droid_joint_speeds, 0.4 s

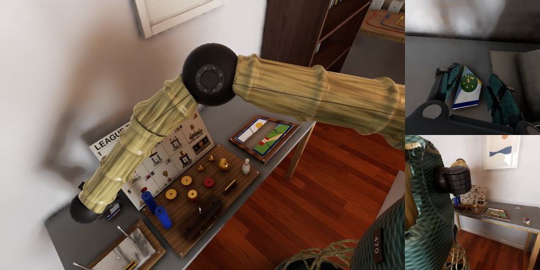R joints 106 -12 31 66 -81 -52 -67, 946 92 33, 45 -31 -84, -58 -81 -1, 64. Torso joints 667. Camera 421 223 755, 35 -58 -74, -90 -44 -8

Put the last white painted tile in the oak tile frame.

[-0.03, -0.01, -0.01, -0.02, 0.00, 0.01, 0.00, 0.43, 0.000]
